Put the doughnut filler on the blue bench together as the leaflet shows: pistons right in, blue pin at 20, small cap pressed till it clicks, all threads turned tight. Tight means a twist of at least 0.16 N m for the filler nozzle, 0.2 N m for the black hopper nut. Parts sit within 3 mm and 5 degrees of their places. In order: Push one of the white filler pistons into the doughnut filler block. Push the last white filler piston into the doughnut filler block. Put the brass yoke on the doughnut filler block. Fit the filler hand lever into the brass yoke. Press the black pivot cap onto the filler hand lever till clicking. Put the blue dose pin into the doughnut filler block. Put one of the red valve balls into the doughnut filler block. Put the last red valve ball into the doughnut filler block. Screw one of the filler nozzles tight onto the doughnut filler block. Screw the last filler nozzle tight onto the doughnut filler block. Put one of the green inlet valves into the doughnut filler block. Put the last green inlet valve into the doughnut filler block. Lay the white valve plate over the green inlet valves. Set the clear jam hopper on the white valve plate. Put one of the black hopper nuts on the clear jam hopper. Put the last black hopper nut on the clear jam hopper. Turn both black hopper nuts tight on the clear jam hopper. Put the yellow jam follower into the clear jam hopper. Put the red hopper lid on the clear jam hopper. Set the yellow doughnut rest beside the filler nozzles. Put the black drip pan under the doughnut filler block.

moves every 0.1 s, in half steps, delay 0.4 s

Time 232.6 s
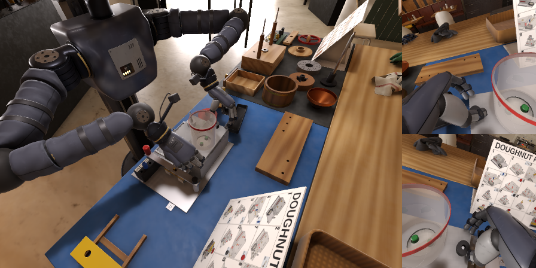C549 R489630339523594524572500431032t496521622i523569625m506567625r490540566l479539559e390583302 L513629378489594466405500532034t532480625i524431625m507431626r490459566l479460559e535574471

R495502452502452500500t496499500m500499500 L498496452502452498500t502501501
R504502456500464500500t495504500i500496501m499494500 L507498469500460500500t504497501i501500500m500506500
R502502480500482500500t497504500m499499500 L507502487500480500500t502496500
Rt499505500i500495500 Lt501495500i500499500m500500499
R500502502500500500500t499504500i500493499 L501500504500500500500t500495500m500498499
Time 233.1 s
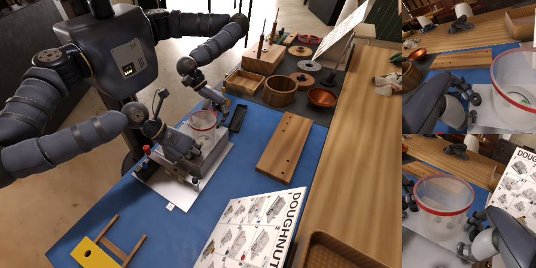C549 R484630347516594530589500453030t519525624i523569625m508571626r490540566l479539559e386582301 L507630380497594465400500507030t512475624i523429625m507431626r490459566l479460559e534575462

R500502500t500501500i500498500 Lt500501500m500502499
Rt501510497i499493498m499494499r500500499l500500499 Lt501490497i499506499m499508498r500500499l500500499
R500502500500506500500t503522492i498487496m499488496r500500497l500500497 L502500500500506500500t502477491i499512497m499514495r500500497l500500497
R500502502500520500500t504532486i498482493m499484494l501500497 L502500500500520500500t503468486i499515496m499517493
R500500500500530500500m500489495r500500497 L504500501500530500500t503470487r500500497l501499497
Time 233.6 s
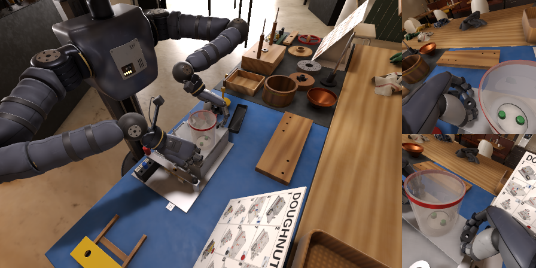C549 R484630342512594532593500464022t515530625i524565626m507568625r490540566l479539559e382581301 L508630377502594465400500494025t515471625i524429625m507432625r490459566l479460559e532577453

R500500500500534500500t505531487i497481493m500487495r500500497l501501498 L506498501500532500500m499518493r499500497
R500500500500534500500l500500498 L506498501498534500500l501499498e506484544
R500500500500534500500t508530487r500500497l500500498 L506498499498534500500t500471487r500500497l500500498
R500500500500536500500m499486494l500500498e530506503 L504498499500534500500l500500498
R500500498500536500500t511530487r500501497l500501498 L504498499500534500500t497470487m501515494r500499497l500500498
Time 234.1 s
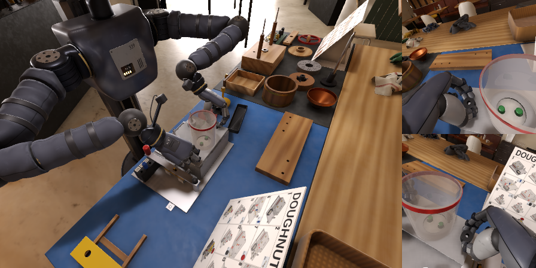C549 R484631342517594529586500449016t513532623i525563625m506564624r490540562l479539556e383582301 L507631377496594466401500510015t517468623i523439623m506436625r491459562l479460556e533576458

R500500498500534500500 L504498499498534502500
R498500498500534500500t515530487m498485493l500501498 L504498499498536502500t494470487m501514494r500499498l500499498
R498500498500536500500t516530487m498484493r500501499 L504496499500536500500
R498500498500536500500e543504508 L503496497500534500500t491471487i499507498r500499499
R498500498498530500500t518530487r499501499l500501499 L503496497500528502500
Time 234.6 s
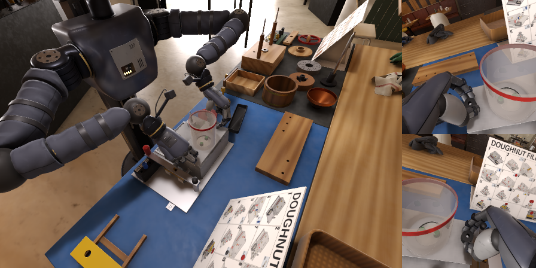C549 R484631343526594523566500424015t508533623i525562625m507565625r490540558l479540553e389584302 L508631377486594469409500541014t521467624i523439623m505438624r490459558l479459553e535574469

L502496498498516502500t488472487m500512496r499499499
R497502495500506502500t520530486m499482492r499501499
L500496498500502500500t486472486i499505498
R495500495
Lt485472486
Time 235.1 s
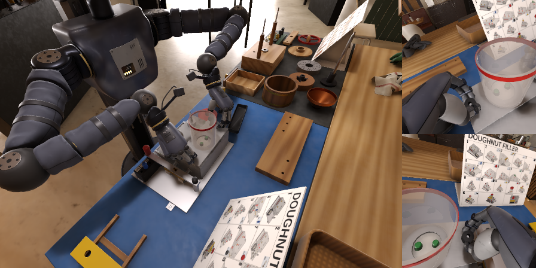C549 R485630343532594514542500409015t510533623i524560625m507566625r490542557l478541551e400586303 L508631377478594474424500565012t525467624i523440623m506439623r490458556l478458551e535573478

Rt507518494i498491497m498490496 Lt495484494i500503499m500506498
Rt500502500i500499500m500499500 L502494500t499498500i500501500m500501500
R495498495t500499500i500501500m500501500 Lt500501500i500499500m500499500
Rt500498500i500503500m500502500 L500494498t499502500i500497500m500497500
Rt500498499i499503499m500504499 Lt498503499i500496500m500496500
Rt500495500i500506500m500505500r500499502l500499501 Lt497508500i500492501m500492501r500501502l500501501
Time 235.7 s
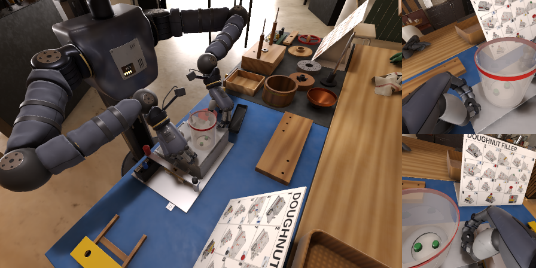C549 R485631343531594514542500409016t514533624i525560625m508566625r489542556l478542551e400586304 L508631377478594474424500565012t525467624i523440623m505440623r490457556l478458551e535573478

R492500506500496500500t501495500i499506500m499501500r500499504l500498504 L500496500t492509500i500493501m501493501r500501504l500502504
R479500520500484500500l501498506 L500488500t492507501i500495502m501495502l500501503
R465500521500476500500r500499506l501500504 L498480502t494502500i500497501m501497501r500501506l501501505
R452502504502474500500i498496499l501500502 L496476501i500498501l501501504e501480504
R469502481502474500500i497489499m499496500r500499505l500500502 L502470502500502500500t498499500r500501505l501501504
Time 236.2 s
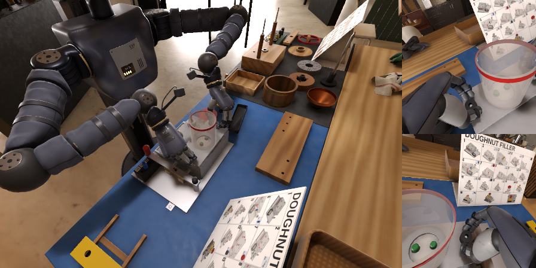C549 R484630343531594514541500409027t513527624i525567625m508571625r490542557l478541551e400586303 L508630377478594474425500566027t524475624i523433624m505433624r490458557l478459552e535572479

R519502451500472500500i497483498m500499500r500500502 L511464505500506498500r500500502
R558500452500472500500i499488498r500500502l500500502 L529464507502508498500r500500502
R562500489500474500500i500498500 L552470508502510498500l500500501
R550500522500480500500i501503500 L556474508502510498500
R543498526t505503501i501504501 L543476510502508498500
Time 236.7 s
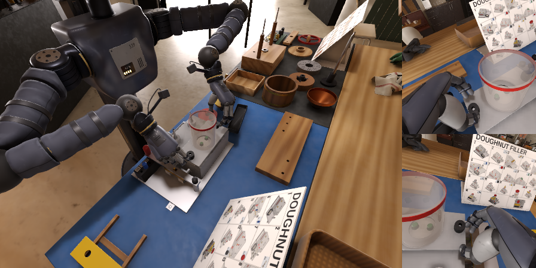C549 R477631342528594520560500420032t514524624i523572626m506569625r490540565l478540557e387584302 L509623377477594474425500567035t516478624i523429625m506428625r490460565l479461559e534568479

R525502536500498498500t513506501l501499501e538502503 L529484507500506498500
R484504564t517510502e518504502 L518496504
R463506565502490498500t523509502e488504499 L511500505
R468504513500472500500t515504501 L505498507
R481504473500454500500t503499500m499497500 L496498501
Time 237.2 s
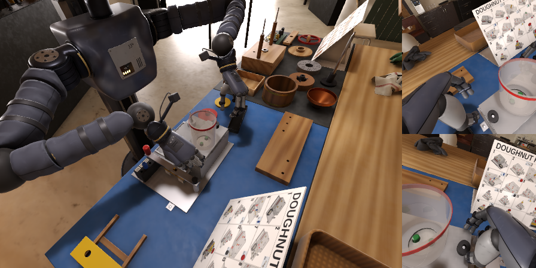C549 R489630340523594524572500431037t496518622i524569625m507569625r490540566l478540559e391584302 L519615379477595478431500573035t515478624i523428625m506428625r490460566l478461560e533564486

R498504463502450500500t498497500m499494499 L493498494
R507502471502460500500t496504500i500494500m499498499 L497500493
R507502485t497504500m499501500
R503502497500496500500i500494500
R500502502t499499500i500494500
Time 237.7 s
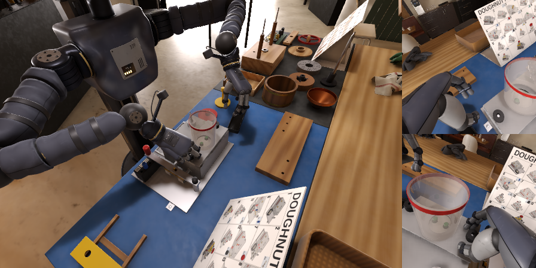C549 R484630345517594530588499452030t519526624i524569626m507573626r490540566l479539560e385582301 L521615380477595478432500573035t515478624i523428625m506428625r490460566l478461560e533564488

R500502502t501510497i499494498m500495499r500500499l500500499 L498500502
Rt502522493i498489496m500489497r500500497l500500498
R500502502500506500500t504532486i497484493m499484494l501500497
R498500500500520500500t504530487i497483493m499491496r500500497
R498500500500530500500t504530487i497482493m500491497r500500497l501501497
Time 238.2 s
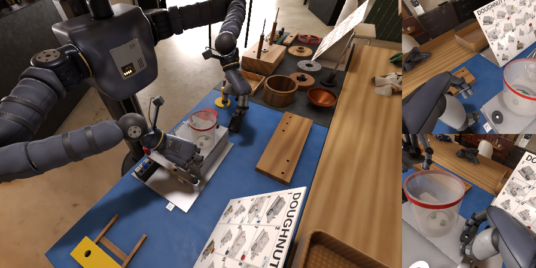C549 R484630342513594532593500464024t515528624i525564626m506571625r490540566l479539560e382580301 L521615380477595478432500573035t515478624i523428625m506428625r490460566l478461560e533564487

R500500498500534500500t505526490i496483494m500491497r500500497
R500500498500536500500t507528488i496482493m500489496r500500497l500500498
R498500498500536500500t508529488r500501497l500500498e524502501
R499500496500536500500t510528488l500500498
R499500496500536500500m499488495r500501497l500501498 L500500498
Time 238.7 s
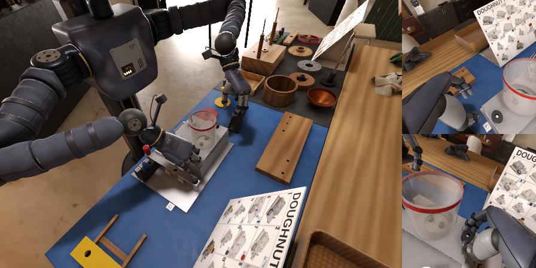C549 R484631343517594530586500450015t512533623i525562625m506566624r490540562l479540555e383582301 L521615380477595478432500573035t515478624i523428625m506428625r490460566l478461560e533564488

R499500496498536500500t513528488r500501498
R499500496498536500500
R499500496500536500500t515528488i495482493r500501499l500501499
R498500498500536500500 L500502500
R498500498500530500500t518528488m500487495r500501499l500501499
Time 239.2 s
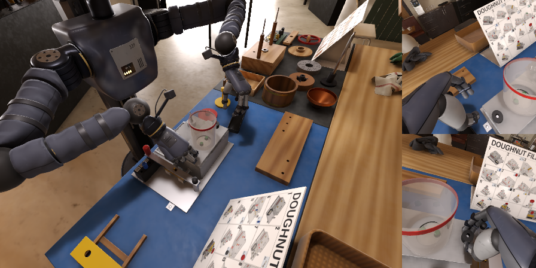C549 R484631343526594523566500424014t508534622i526562625m506566624r490541558l478540552e389584302 L521615380477595478432500573035t515478624i523428625m506428625r490460566l478461560e533564488

Ri495481492r499501499e521498505
hold
Rt520527488i494480491
R501500496
Rt512516495i496489496m499493497
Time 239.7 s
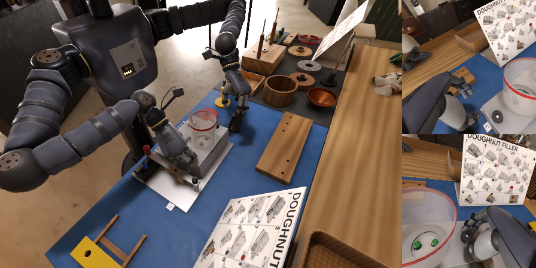C549 R484630343532594515542500409013t507536622i526562626m506565624r490542556l478542551e399587303 L521616380477595478432500573035t515478624i523428625m506428625r490460566l478461560e533564488

Rt501502500i501499500m500499500
Rt500499500i501501500m500501500
R501500496t501498500i501503500m501503500
R500500498500502502500t501497500i500504500m500504500
Rt503492500i500509499m500508500r500499502l500499501
R502496500t506490502i498507500m500505501r500499504l500498504
R500488502t508491502m500501501l501497504
